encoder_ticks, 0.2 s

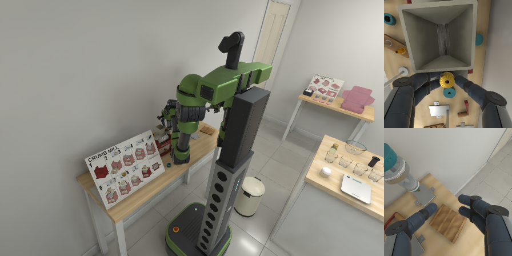R joints 58 -12 141 51 -99 80, 371 -469 197, 49 -41 -77, -64 -77 -1, 36, tips 0 -27 145, 12 26 146, -12 26 146. L joints -35 8 125 -17 -95 -161, 456 0 170, 1 0 -100, 99 -15 1, 21, tips 0 20 144, 12 -18 146, -12 -18 146. Torso joints 712. Base. Camera -428 885 981, 50 -68 -53, -76 -64 11
2702,1915,3655,2625,921,2963,36,0,-27,145,12,26,146,-12,26,146,1654,2142,3465,1859,965,213,21,0,20,144,12,-18,146,-12,-18,146,712,0,0,2048

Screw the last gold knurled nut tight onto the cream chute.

2703,1915,3655,2625,921,2963,36,0,-27,145,12,25,146,-12,26,146,1625,2161,3440,1726,905,379,21,0,19,144,12,-18,146,-12,-18,146,712,0,0,2048
